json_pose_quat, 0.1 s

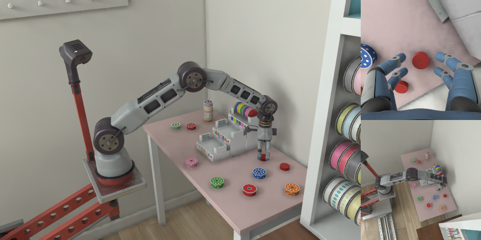R 972 -195 36, 0 0 -100, 65 76 0, 60, tips 19 -38 147, 18 38 147, -18 38 147, -18 -39 147. Base. Camera 84 -1174 856, 38 81 -44, 89 -45 -6
{"arm": {"position": [0.972, -0.195, 0.036], "rotation": [0.000, -0.346, -0.938, 0.002], "gripper": 0.060, "thumb": [0.019, -0.038, 0.147], "index": [0.018, 0.038, 0.147], "middle": [-0.018, 0.038, 0.147], "ring": [-0.018, -0.039, 0.147]}, "base": [0.000, 0.000, 0.000]}

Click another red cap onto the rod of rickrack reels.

{"arm": {"position": [0.973, -0.195, 0.035], "gripper": 0.058, "thumb": [0.019, -0.036, 0.147], "index": [0.018, 0.036, 0.147], "middle": [-0.018, 0.036, 0.147], "ring": [-0.018, -0.037, 0.147]}}
